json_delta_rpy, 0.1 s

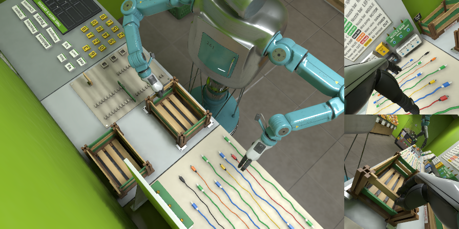R 389 -146 124, -1 5 -100, 19 98 4, 1, tips 15 39 124, 24 55 125, 7 55 125. L 407 389 220, 0 0 -100, -100 0 0, 96, tips 15 12 123, 21 -106 124, 4 -106 125. Base. Camera 868 335 1476, -30 -24 -92, -64 77 0

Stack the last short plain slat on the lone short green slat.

{"right": {"position": {"x": 0.2, "y": -0.1, "z": -12.1}, "rotation": {"roll": -0.3, "pitch": -0.8, "yaw": 0.1}, "grip": 0.00}}
